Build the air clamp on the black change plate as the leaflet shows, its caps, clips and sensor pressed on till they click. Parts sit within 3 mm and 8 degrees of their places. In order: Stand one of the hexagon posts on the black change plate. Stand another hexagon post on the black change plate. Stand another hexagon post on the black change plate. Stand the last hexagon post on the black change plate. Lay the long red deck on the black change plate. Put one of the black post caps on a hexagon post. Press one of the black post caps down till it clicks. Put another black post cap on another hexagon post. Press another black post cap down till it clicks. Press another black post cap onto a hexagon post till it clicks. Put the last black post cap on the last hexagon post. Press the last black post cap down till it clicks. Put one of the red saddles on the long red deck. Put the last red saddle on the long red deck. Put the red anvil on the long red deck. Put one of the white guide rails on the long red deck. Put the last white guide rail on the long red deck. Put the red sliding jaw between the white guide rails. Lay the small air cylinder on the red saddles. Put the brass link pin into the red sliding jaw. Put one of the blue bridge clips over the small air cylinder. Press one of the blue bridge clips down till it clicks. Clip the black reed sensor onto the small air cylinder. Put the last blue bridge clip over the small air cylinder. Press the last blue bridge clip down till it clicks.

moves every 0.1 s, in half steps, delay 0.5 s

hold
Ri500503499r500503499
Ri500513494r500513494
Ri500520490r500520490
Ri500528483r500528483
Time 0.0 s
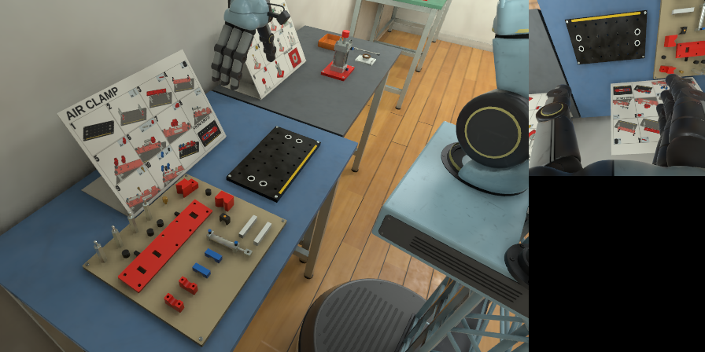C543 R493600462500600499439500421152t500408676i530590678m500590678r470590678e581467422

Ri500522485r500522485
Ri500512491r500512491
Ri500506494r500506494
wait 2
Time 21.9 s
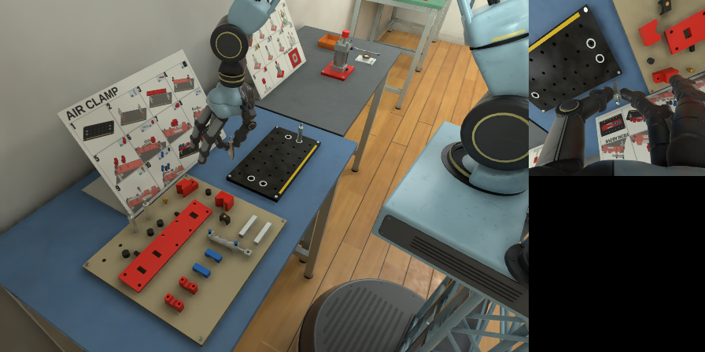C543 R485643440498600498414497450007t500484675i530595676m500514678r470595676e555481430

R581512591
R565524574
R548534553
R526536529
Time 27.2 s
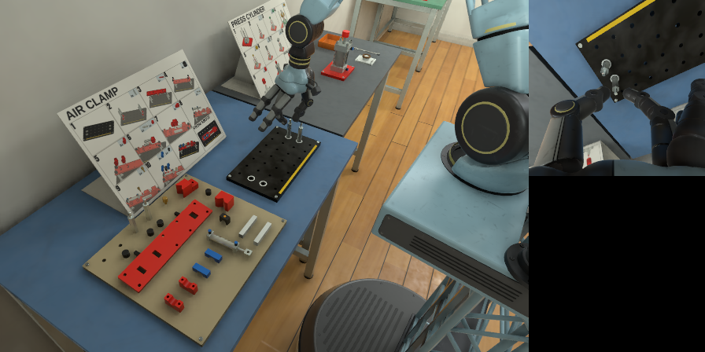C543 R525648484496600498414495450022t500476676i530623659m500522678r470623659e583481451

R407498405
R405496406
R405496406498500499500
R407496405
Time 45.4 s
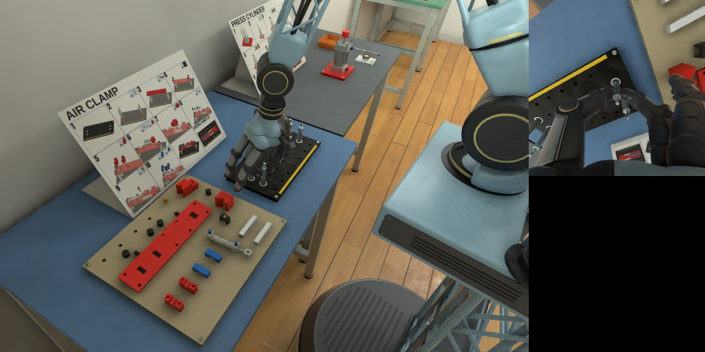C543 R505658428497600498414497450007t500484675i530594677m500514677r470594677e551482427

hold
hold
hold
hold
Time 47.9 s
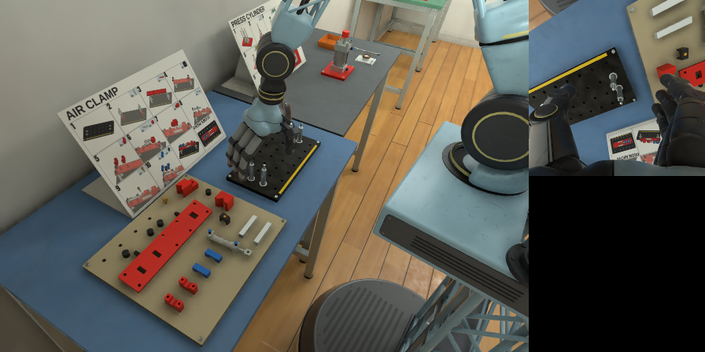C543 R503644426497600498421497439135t500419676i530577678m500578678r470577678e562475424

R454506451500454500500t500508499i500488500m500488500r500488500
R452506451500454500500t500509499i500488500m500488500r500488500
R454506451500454500500t500509500i500489500m500488500r500489500
R454506451502454501500t500510500i500495500m500495500r500495500
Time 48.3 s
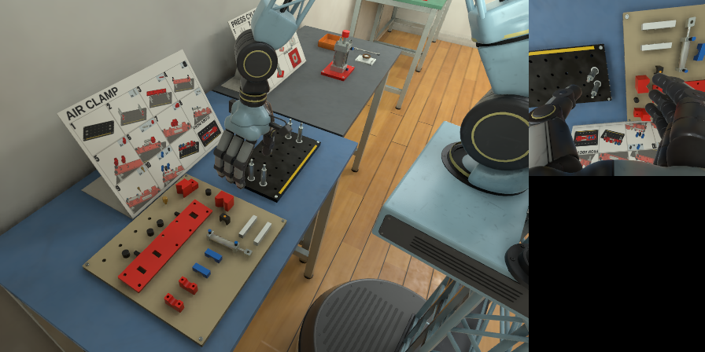C543 R493644415499600498447497415114t500427677i530564678m500565678r470564678e556478425

R453506452500454503500t500511500i500496500m500495500r500496500
R452506451499454502500t500511500m500498500
R453506452500452500500t500510500
R453506452502452501500t500502500i500497500m500497500r500497500
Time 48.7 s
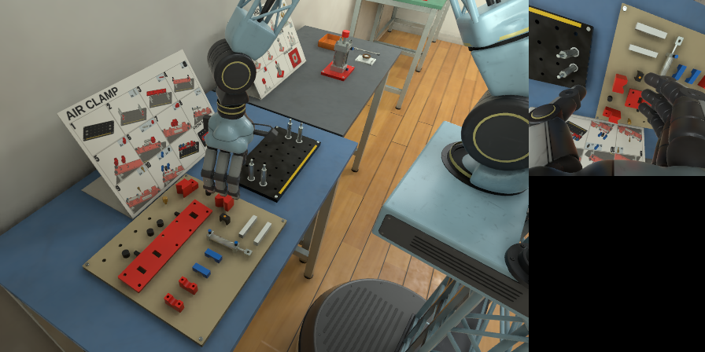C543 R484645406500600498476498403094t500435676i530552678m500553678r470552678e550482426

R453506450502454501500t500500499i500499500m500499500r500499500
R454506451500454500500t500502500
R453506452499454502500t500504500i500499500m500499500r500499500
R453506452499454502500t500501500i500501500m500501500r500501500
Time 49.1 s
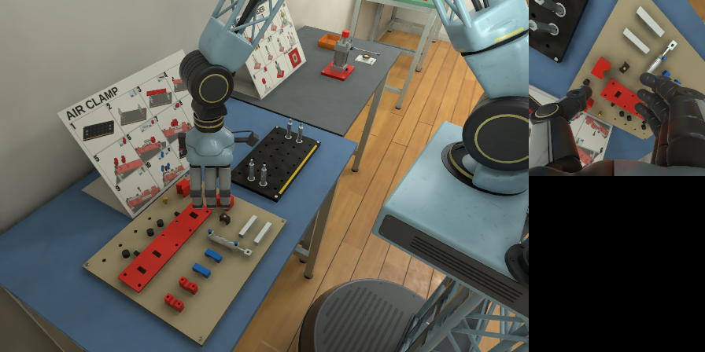C543 R472646394500600498516498401074t500448676i530546678m500545678r470546678e539490427

R456506452502454501500t500502500
R456510455502456501500
R460516460500460503500
R470522467499464502500
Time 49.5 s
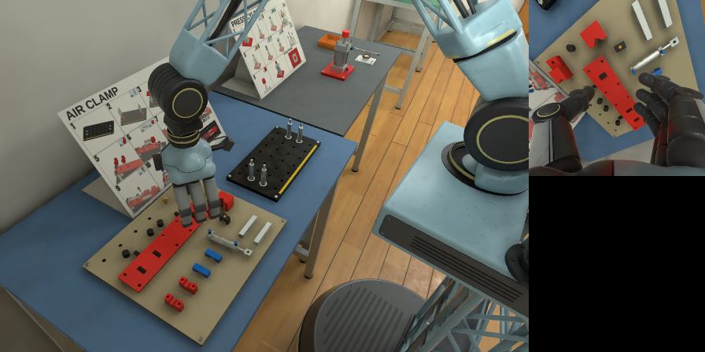C543 R463648385501600499546498411071t500450676i530544678m500544678r470544678e533496427

R480526477499472502500
R487528488500482503500
R495524494502490501500
R498518499
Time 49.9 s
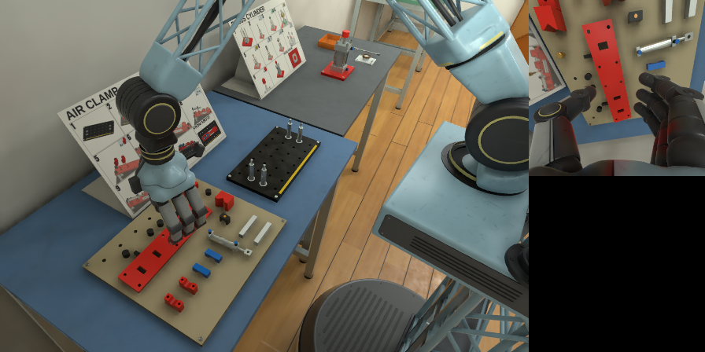C543 R452650373501600499576499435069t500452676i530545678m500545678r470545678e522506426

R500512500
hold
hold
R500500500
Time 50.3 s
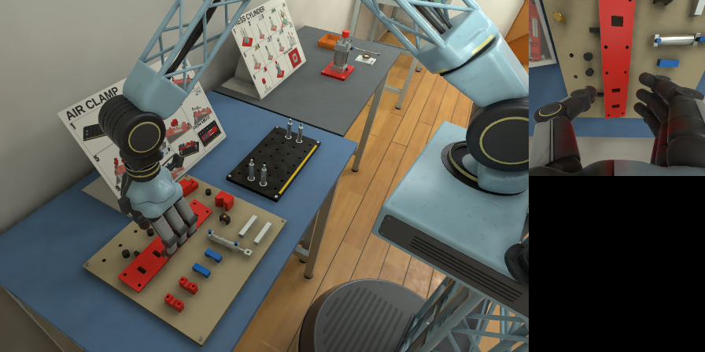C543 R448655369501600499587499450068t500453676i530545678m500545678r470545678e518511425

hold
hold
R502500501
hold
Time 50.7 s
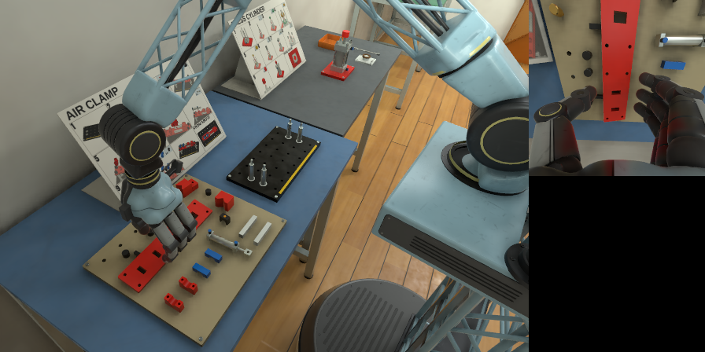C543 R448658369501600500587499451068t500453676i530545678m500545678r470545678e516513425

hold
R500512500
R500526500e490520507
R500534500e485524506
R499532502e487520500
R501526498e490514497
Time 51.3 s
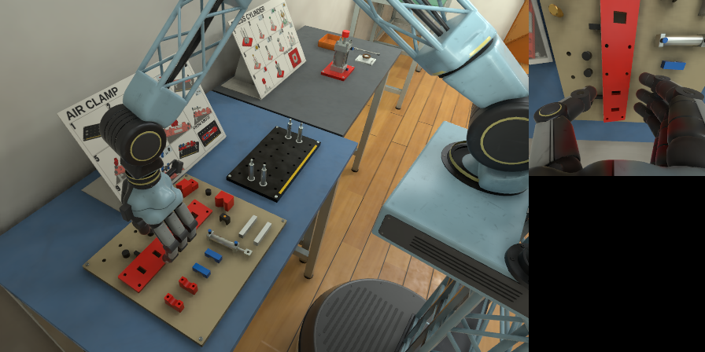C543 R448658369500600500587500451068t500453676i530545678m500545678r470545678e516513425

R500518500e494508498
R502510501e496504499
R502506501e498504499
R501504498e498502499
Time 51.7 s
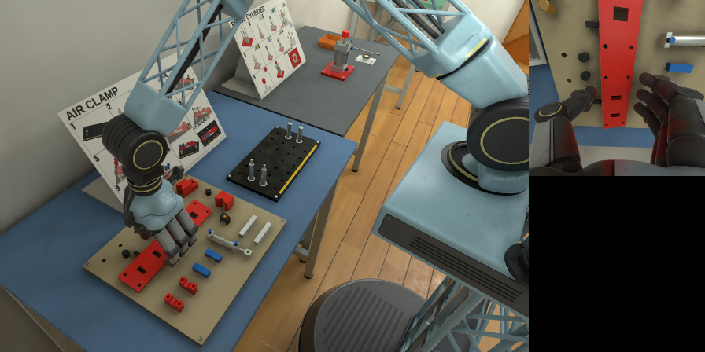C543 R448664369501600500587499451068t500453676i530545678m500545678r470545678e513518425

Re498502499
hold
hold
R500502500
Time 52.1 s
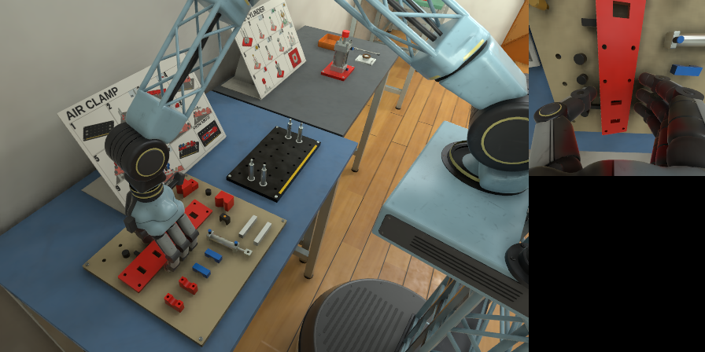C543 R448667369501600500587499451068t500453676i530545678m500545678r470545678e512519425

R500500500i500499500
R499498502
R495498504r500499500
R491500506i500500499
R491500506i500501500
R491500506i500501500
R491500506
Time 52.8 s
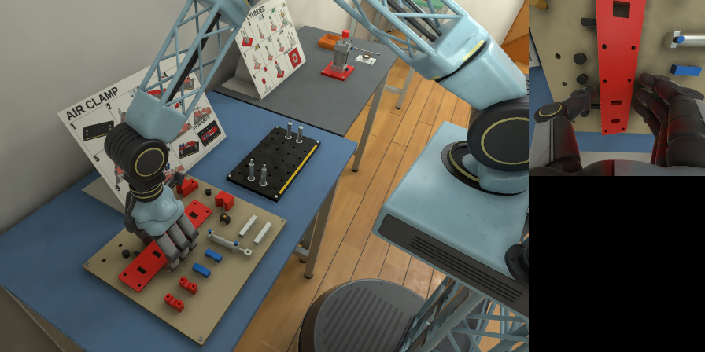C543 R448667369501600500587499451069t500453676i530545678m500545678r470545678e512519425

R490500507
R491500506
R492500504i500499500
R495498504
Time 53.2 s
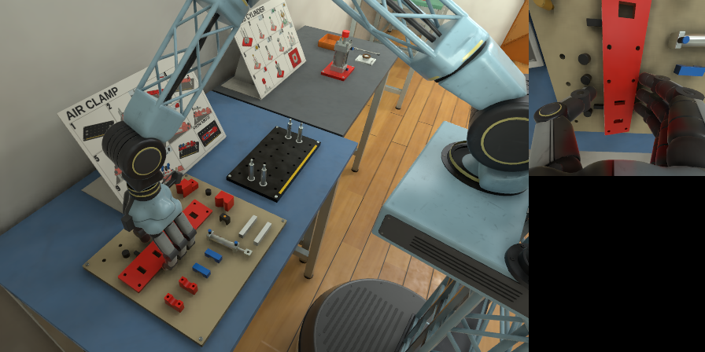C543 R446667370501600500587499451069t500453676i530545678m500545678r470544678e512520426

Rr500500499
R500500500
R504500498r500501500
R508500496r500500501
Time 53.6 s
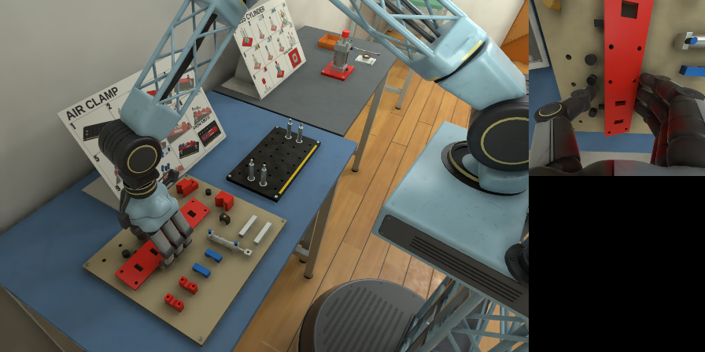C543 R444667371501600500587499451069t500453676i530545678m500545678r470544678e512521426

hold
R504500498
hold
hold
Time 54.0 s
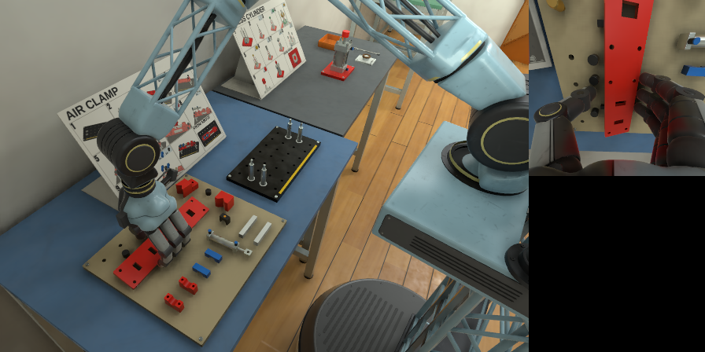C543 R444667371501600500587499451069t500453676i530545678m500545678r470544677e512521426

hold
R501500498500502500500t500503500i500498500m500497500r500498500
R501500498500504500500t500504500m500498500
Rt500512498i500494499m500494499r500493499
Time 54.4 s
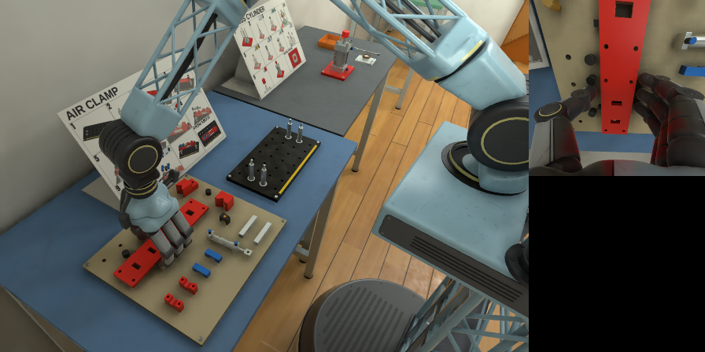C543 R445667371500600500587500451069t500453676i530544678m500545678r470545678e512521426

Rt500521496i500489498m500489498r500488498
Rt500525494i500486498m500486498r500485498
Ri500488498m500488498r500487497
Rt500522494i500486498m500486498r500484497
Ri500486498
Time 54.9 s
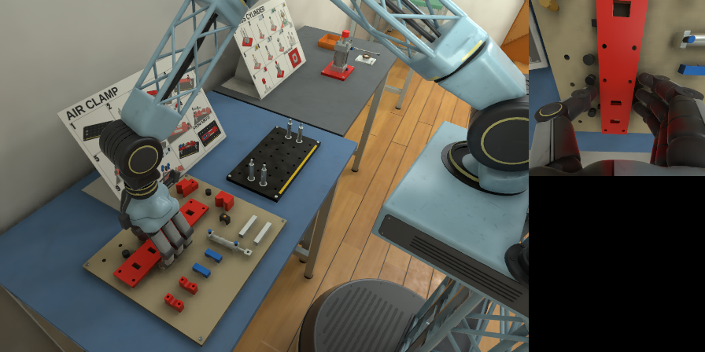C543 R445667371501600500587499450066t500454676i530543678m500544678r470543678e512520426

R502494501
R502486501t500523494
R500476500
R503466502
R517444520
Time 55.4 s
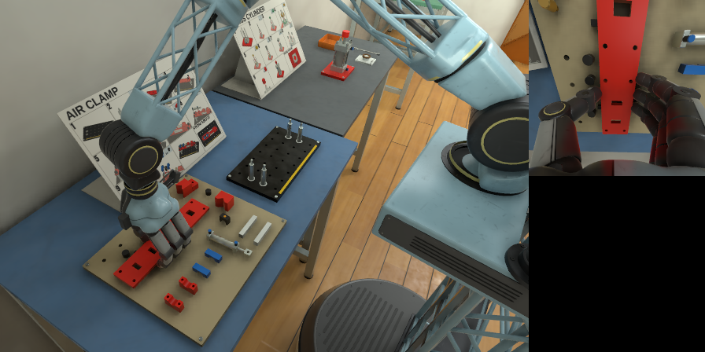C543 R445667371501600500586499450052t500462675i530538677m500538678r470538678e512520425

R535424544
R560432570
R577456588
R582472597
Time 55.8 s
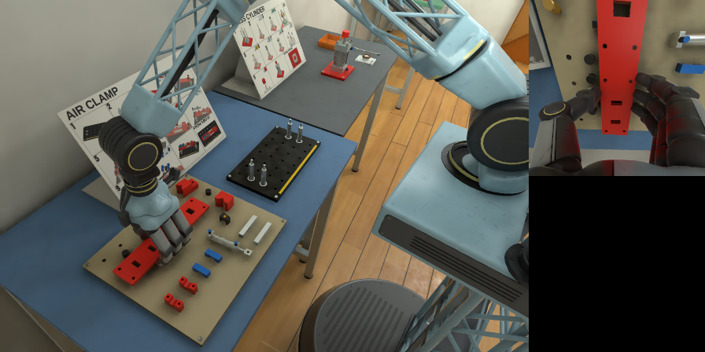C543 R445663371500600500586500450052t500462675i530537678m500537678r470538678e514517426

R584476598
R585478599
R584478598e590464550
R584478598
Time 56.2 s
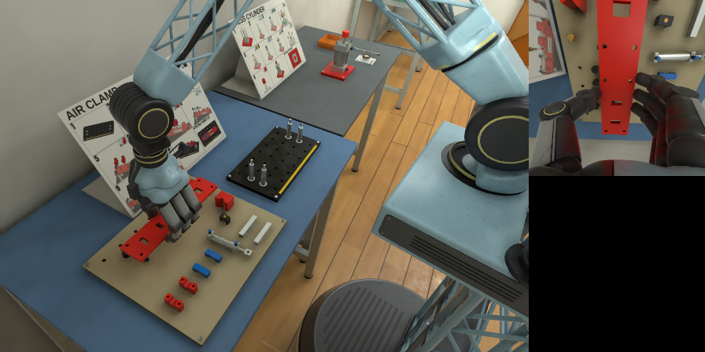C543 R454650382500600500586500450052t500462675i530537678m500537678r470537678e529504434

R583480600
R582480597
R580480593e588466516
R579480592e586470509
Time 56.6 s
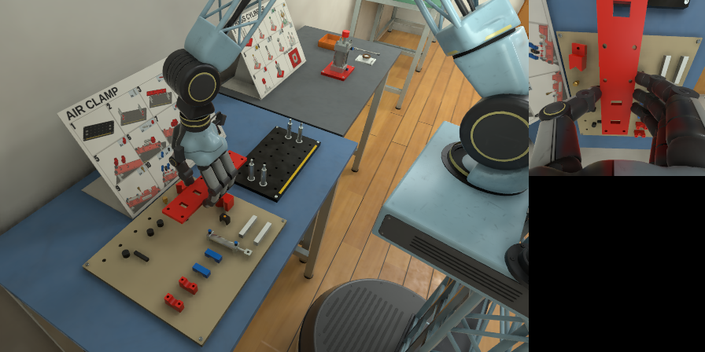C543 R472645403500600500586500450052t500462675i530537678m500537678r470537678e548494444

R575480589e584476511
R574488588e579484515
R572498584
R556522565
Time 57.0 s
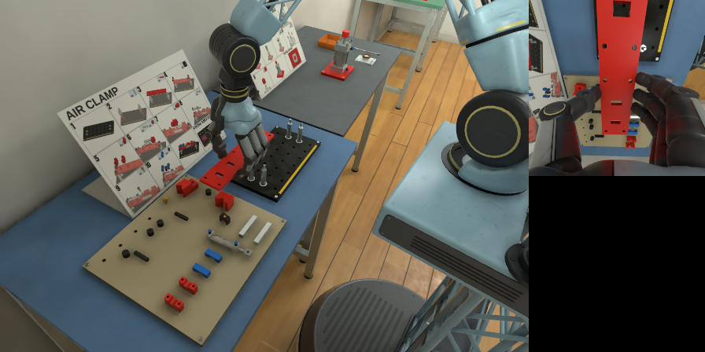C543 R488641422500600500586500450052t500462675i530537678m500537678r470537678e564488450

R534544541501498498500
R516548519
R504538505
R501520498
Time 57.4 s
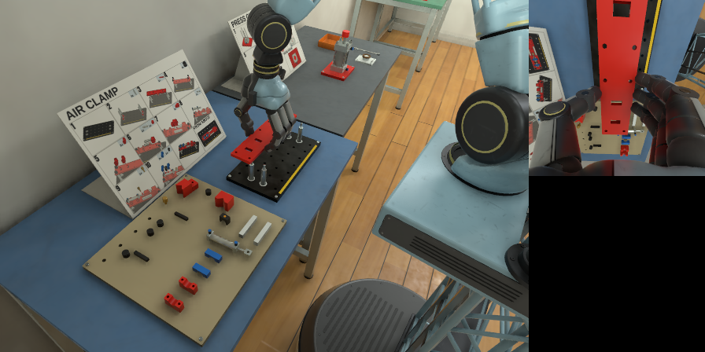C543 R507637443500600499587500450052t500462675i530537678m500537678r470537678e587482454

R500508500
R500502500
hold
hold
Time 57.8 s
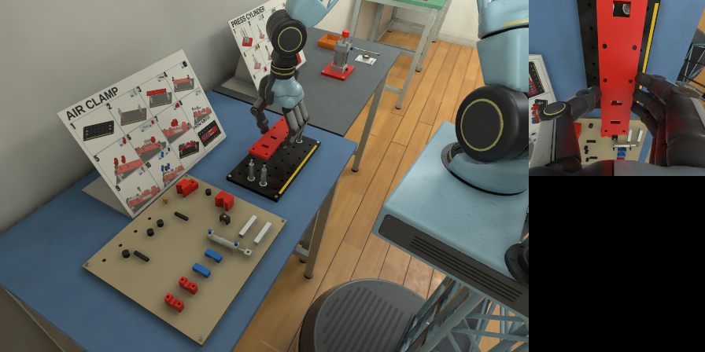C543 R513644451500600499587499451052t500462675i530537678m500537678r470537678e587486458

hold
hold
R500500500
R494502501500500497500
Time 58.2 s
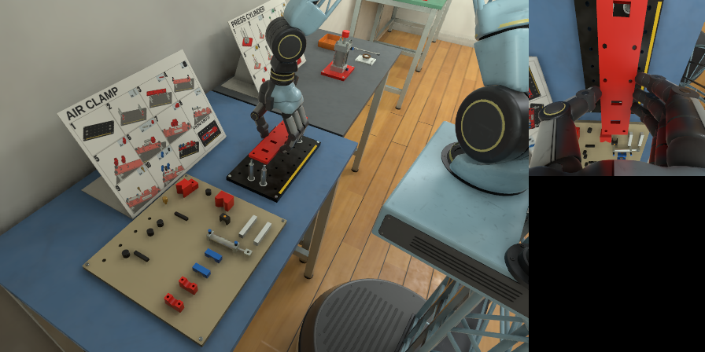C543 R513647451500600500587499451052t500462675i530537678m500537678r470537678e584487459

R493504502501500496500r500487498
R494504501
R498504499
R500506500
R500510500
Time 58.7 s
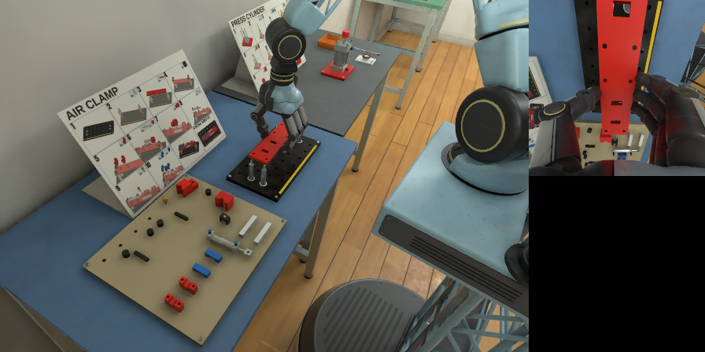C543 R513648451501600500587499451052t500462675i530537678m500537678r470537678e584487459

R500510500
R500510500
R500510500
R500510500
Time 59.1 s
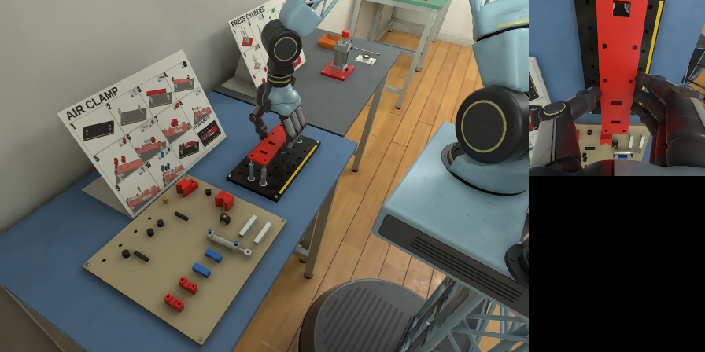C543 R512649451502600500587498451052t500462675i530537678m500537678r470538678e582488460

R500508500
R500508500
R500510500
R500510500
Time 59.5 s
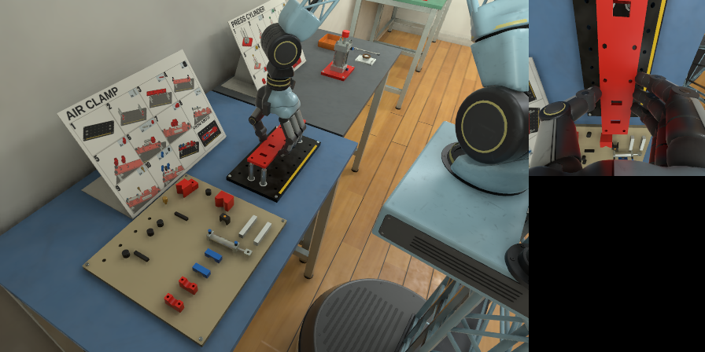C543 R512651451502600500587498451052t500462675i530537678m500537678r470538678e581490461

R500510500
R500508500
R500498500
hold
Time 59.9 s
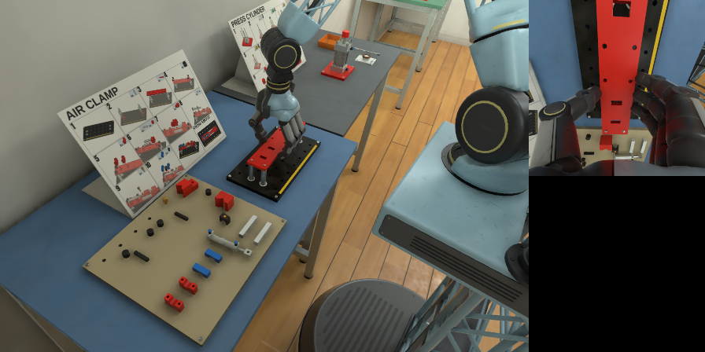C543 R512654451502600500587498451052t500462675i530537678m500537678r470538678e579491462

hold
hold
hold
hold
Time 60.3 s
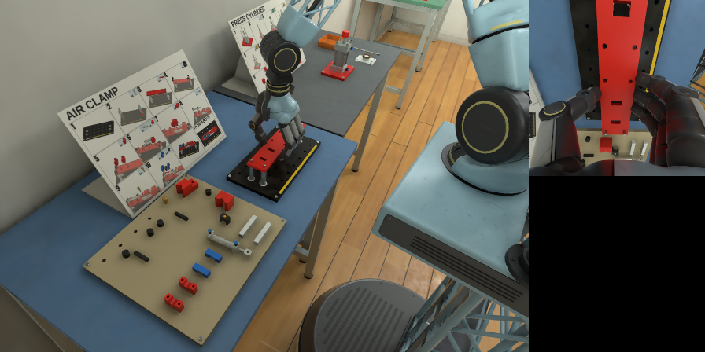C543 R512655452502600500587498451052t500462675i530537678m500537678r470538678e578492462

R500500500t500518495i500493499m500488498r500493499
Rt500513498i500497501m500494500r500498501
Rt500494506i500521505m500511504r500522505
Rt500467507i500559497m500532504r500558497
Rt500447501i500573485m500542501r500573484
Rt500453496i500562476m500541496r500557480
Rt500470493
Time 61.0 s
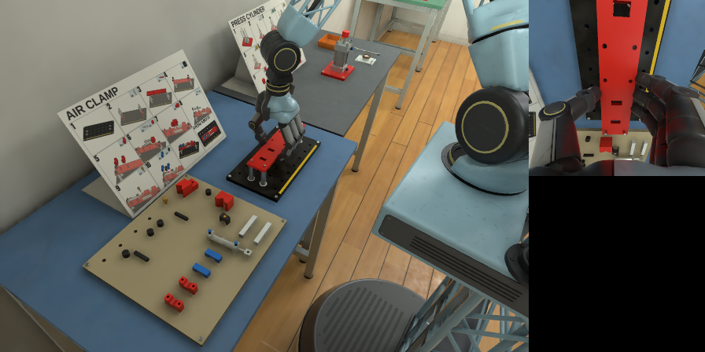C543 R512655452502600500587498451052t500462675i530538678m500538678r470538678e578492462

Ri500515488r500516489
Rt500493497i500507494r500510492
Rt500498499m500499500
R501484498t500503499m500495500
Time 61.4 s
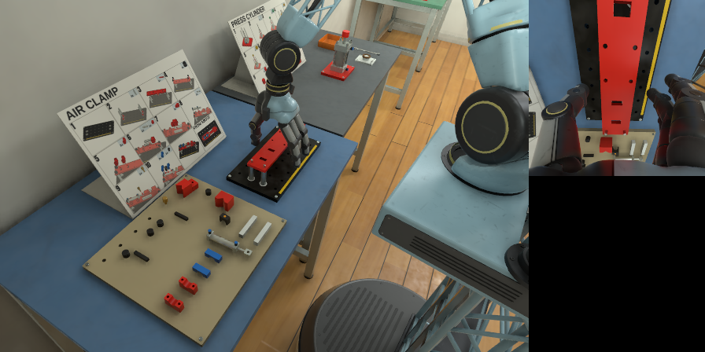C543 R512655452502600500587498451135t500420681i530608669m500579681r470608670e578492462

R501466498t500507500m500492500
R495454494500506500500t500510500m500491500
R485454486500512500500t500510500m500490500
R472468471500516500500t500510500m500490500
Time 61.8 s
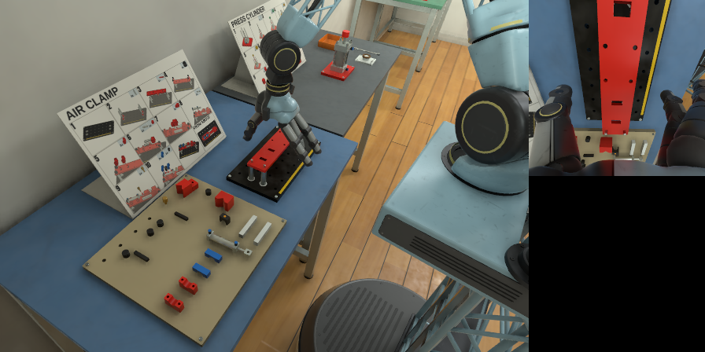C543 R512655452502600500587498451152t500408676i530623658m500590678r470623659e578492462

R458482459499522502500t500508500m500489500
R452494454497524500500t500506499m500489499
R452500451498524499500t500506499m500489499
R452504451500524500500t500507500m500489500
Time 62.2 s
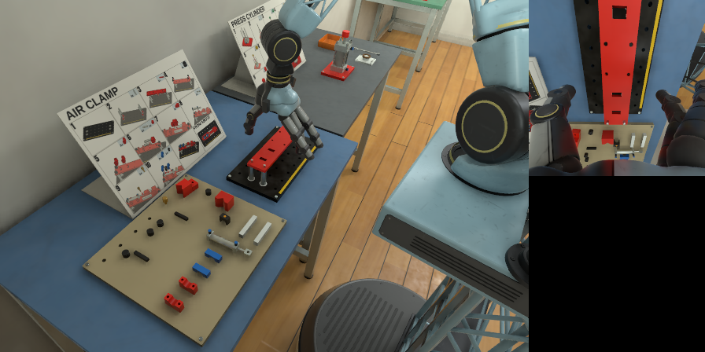C543 R511646450502600500585498447137t500418676i530624657m500578679r470625657e582487457

R450504450502524501500t500508500m500489500
R452504451500524500500t500509500m500489501
R452502451499524502500t500509500m500489500
R453504452499524502500t500509500m500489500
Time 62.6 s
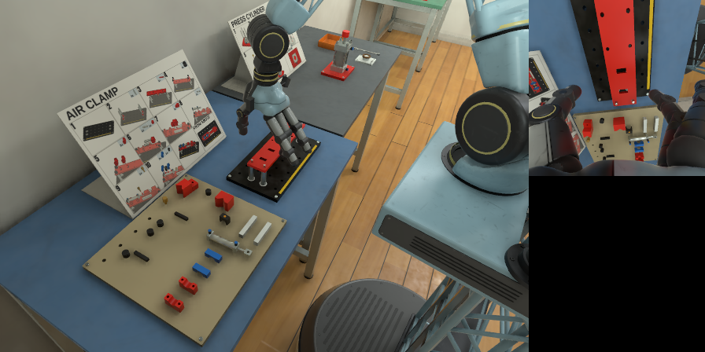C543 R501644440502600499574498433114t500427676i530624657m500565678r470625657e573486453

R454502451500524500500t500509500m500488500
R452502451500524500500t500509500m500488500
R452502451500524503500t500509500m500488500
R452502451500524503500t500509500m500488500
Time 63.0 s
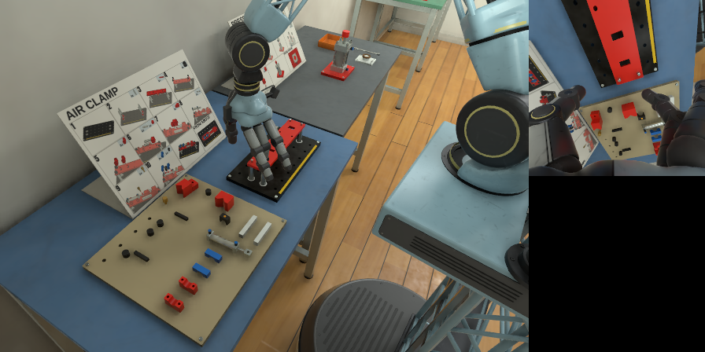C543 R492645431502600499562498421096t500434676i530624657m500553678r470625657e565487448

R453504450500524500500t500510500m500488500
R452504451500524500500t500511500m500489500
R452504451500524500500t500512500m500495500
R452502451500524503500t500512500m500496500
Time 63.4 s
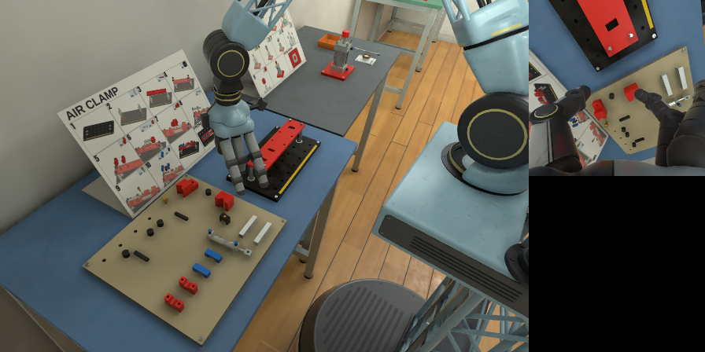C543 R481646420502600499546498411072t500444676i530624657m500540678r470625657e555488443

R452502451500524503500t500512500
R453502452500524500500t500512500m500498500
R452504451500524500500t500506499m500498499
R452504451500524500500t500507498i500497503m500487496r500498502
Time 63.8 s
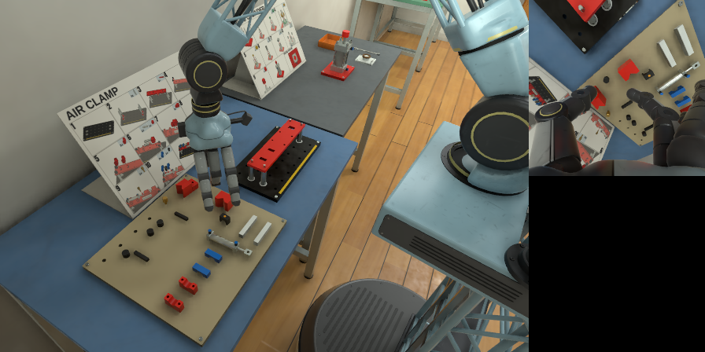C543 R470647408502600499526498404045t500456676i530624657m500525678r470625657e542491434

R453502450500524503500t500502500i500501500m500499500r500499500
R452502451500524503500t500504500m500502501
R453502452500524500500t500501501m500505502r500501499
R452502451500524500500t500507498i500497503m500491497r500501499
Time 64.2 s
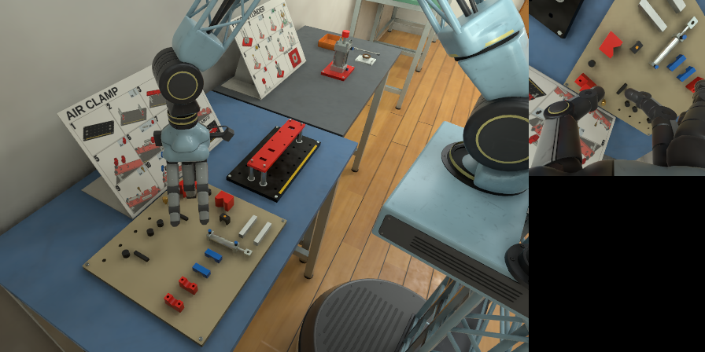C543 R460647399501600499510499401032t500468676i530624657m500524678r470625657e536493428

R453504452500524503500t500502500i500499500m500502500r500505496
R454504451500524503500r500505496
R453502452500524500500i500501498
R455504456500522500500i500503497m500503501r500503497
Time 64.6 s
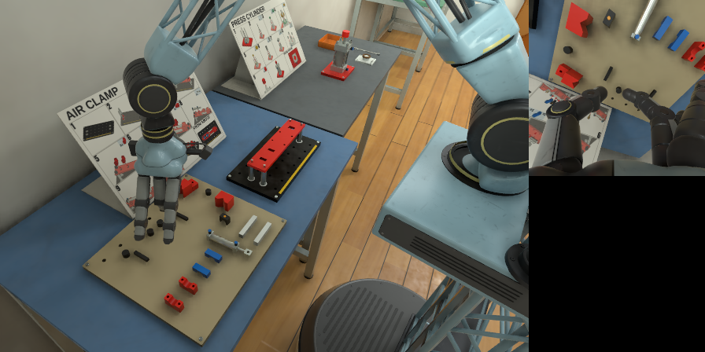C543 R449648387501600499489499401025t500472676i530625657m500521678r470620661e526498418

R460504457499520502500i500503497r500501499e473522472
R465506464500518503500e476522475
R470512470502518501500i500503497
R476518475500516500500i500506495
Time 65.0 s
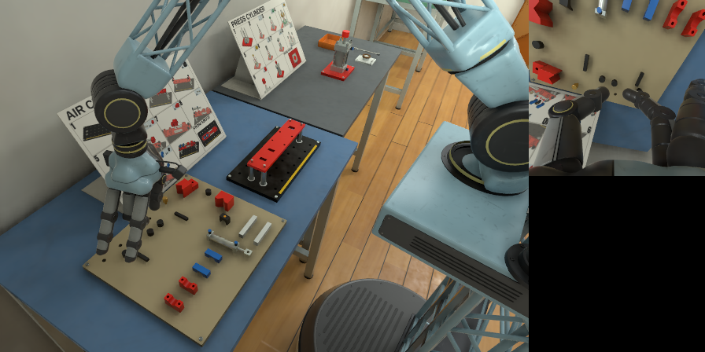C543 R439649378500600499473499404023t500475675i530620661m500521677r470623658e520501411

R482522481499512502500
R488524489499508502500
R496522495i500503497
R498518499
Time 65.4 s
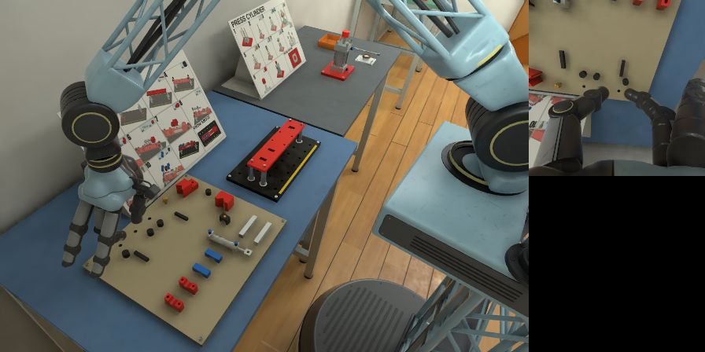C543 R431650369500600499458500409025t500474676i530618663m500523678r470625657e514506404

R500512500i500501499
R500506500i500503497
R500504500
hold
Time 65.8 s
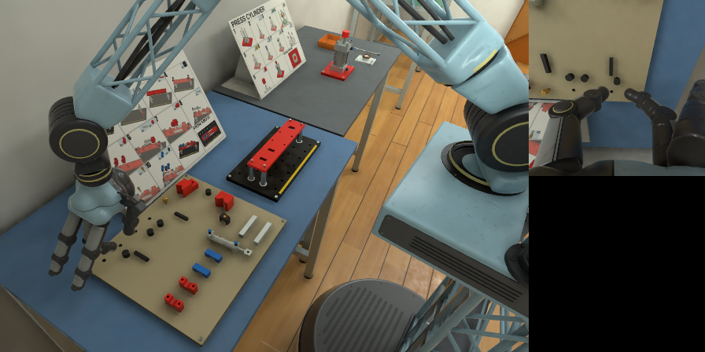C543 R427655365501600499450499413025t500474676i530624658m500523678r470625657e510511400

hold
hold
hold
hold
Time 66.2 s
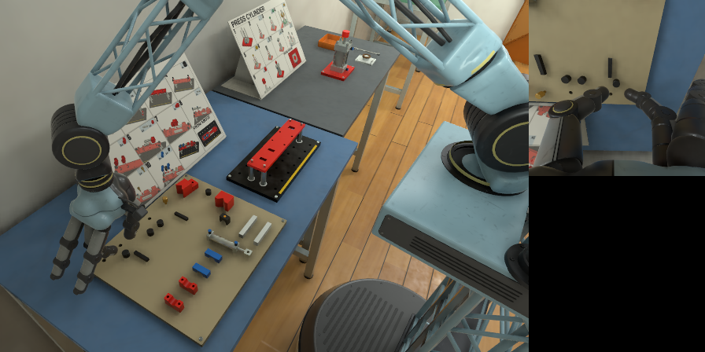C543 R427658365500600499451499413025t500474676i530622659m500523678r470625657e509513400

R501514498502502501500
R501526498
R501534498501500498500
R502534501
R502526501
R500516500t500501500i500503498m500498500
R500512500
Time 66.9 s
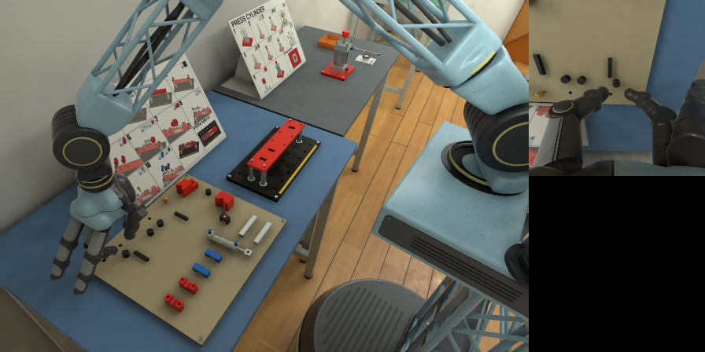C543 R427659365500600499450499413025t500474676i530622659m500523678r470625657e508514399

R500508500t500504499i500499500m500494498r500496504
Rt500502500i500501499m500498500r500499500
Rt500504500m500496500
Rm500497501r500502498
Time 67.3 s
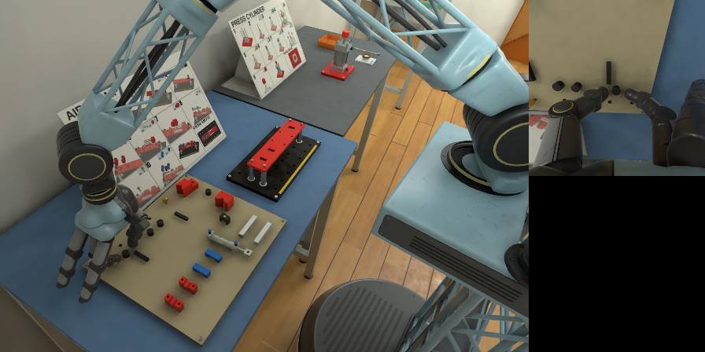C543 R427666365501600500450500413025t500474676i530622659m500523678r470625657e506518399

R501504498t500504500m500496500
Rt500504500m500496500
Rt500504500m500496500
Rt500499500m500500501
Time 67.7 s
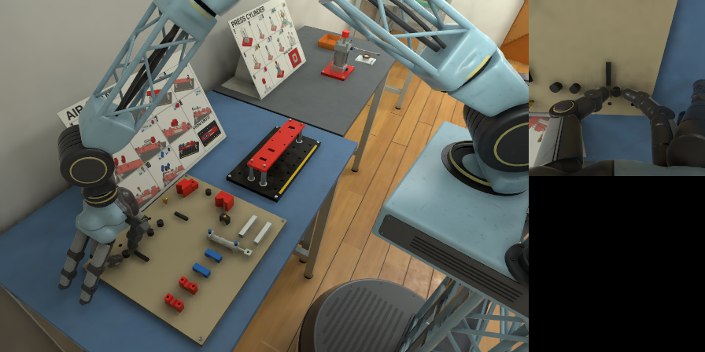C543 R427667365501600500450501413019t500476675i530623658m500519677r470622659e505519398

Rt500502499i500498502m500496498r500498502
Rt500504498i500493506m500493497r500493506
R502500501t500504499i500493506r500493506
R501482498t500504499i500492506r500492506
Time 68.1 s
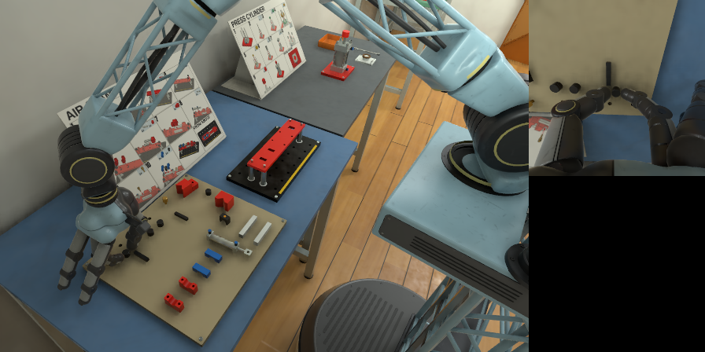C543 R427667365501600500450501413013t500479676i530624657m500516678r470625657e505518398

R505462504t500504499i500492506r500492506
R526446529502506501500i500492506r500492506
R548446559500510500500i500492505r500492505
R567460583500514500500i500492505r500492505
